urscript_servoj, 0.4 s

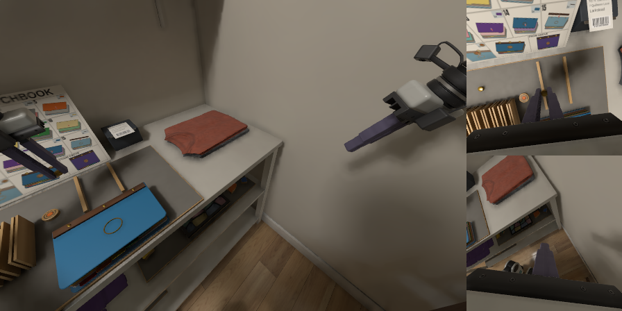R joints 108 79 -86 106 -72 85 -153, 457 -343 186, 31 33 -89, 10 -94 -31, 0. L joints 82 69 -63 84 86 -102 52, 488 467 117, 12 -5 -99, 62 -78 12, 16. Torso joints 280. Base. Camera 154 -6 437, 75 -5 -66, -7 -100 0
servoj([1.8875, 1.3867, -1.4954, 1.8452, -1.2565, 1.4835, -2.6788]) # right
rq_move(255) # right
servoj([1.4301, 1.2097, -1.0941, 1.4633, 1.5033, -1.7771, 0.9112]) # left
rq_move(223) # left
set_torso([0.280])
set_base([0.000, 0.000, 0.0000])

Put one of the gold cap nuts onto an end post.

servoj([1.8873, 1.3875, -1.4956, 1.8462, -1.2573, 1.4826, -2.6786]) # right
servoj([1.4172, 1.1908, -1.0838, 1.7309, 1.6094, -1.7473, 1.2243]) # left
rq_move(255) # left
set_base([0.000, 0.000, 0.0003])
